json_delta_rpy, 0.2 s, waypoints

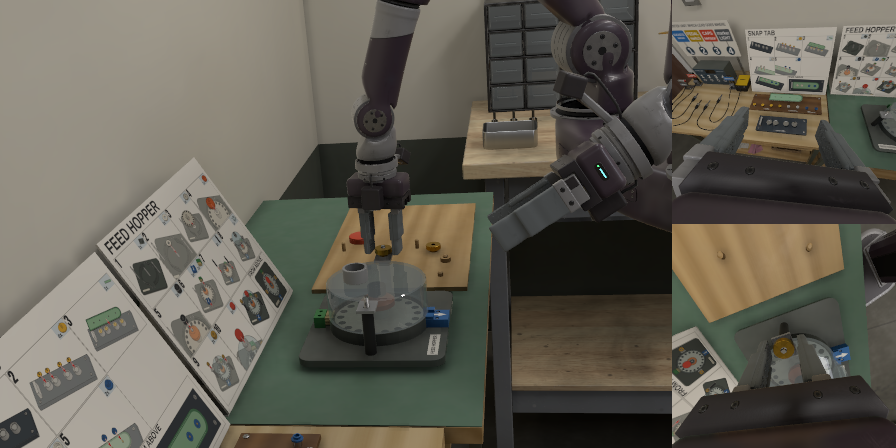R 416 -227 113, 0 0 -100, -87 50 0, 37. L 400 349 338, 85 -15 -50, -29 -93 -23, 94. Base. Camera 699 1215 678, -13 -93 -33, -98 18 -10

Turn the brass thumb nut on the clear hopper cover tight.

{"right": {"position": {"x": 0.3, "y": -0.2, "z": -0.7}, "rotation": {"roll": 0.1, "pitch": 0.1, "yaw": 52.5}}, "left": {"position": {"x": -0.1, "y": -0.1, "z": 0.0}, "rotation": {"roll": -0.2, "pitch": -0.2, "yaw": -0.6}}, "base": {"forward": 0.0, "left": -0.5, "turn_left": 0.0}}
